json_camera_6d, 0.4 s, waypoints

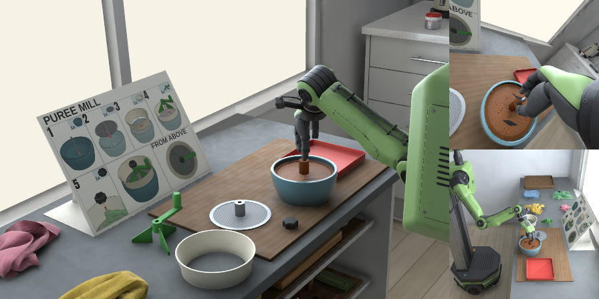R 190 1 1570, 5 92 40, -1 -40 92, 29, tips 15 26 124, 23 68 126, 6 70 125, -10 40 66. Base. Camera 764, -5 -92 -40
{"arm": {"position": [0.190, 0.001, 1.570], "rotation": [-0.999, 0.046, 0.011, -0.009, -0.396, 0.918], "gripper": 0.029, "thumb": [0.015, 0.026, 0.124], "index": [0.023, 0.068, 0.126], "middle": [0.006, 0.070, 0.125], "ring": [-0.010, 0.040, 0.066]}, "base": [0.000, 0.000, 0.000]}

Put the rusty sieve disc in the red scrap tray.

{"arm": {"position": [0.192, 0.029, 1.581], "rotation": [-0.999, 0.053, -0.005, -0.026, -0.395, 0.918], "gripper": 0.018, "thumb": [0.015, 0.026, 0.125], "index": [0.023, 0.059, 0.126], "middle": [0.007, 0.062, 0.125], "ring": [-0.010, 0.040, 0.066]}, "base": [0.000, 0.000, 0.000]}
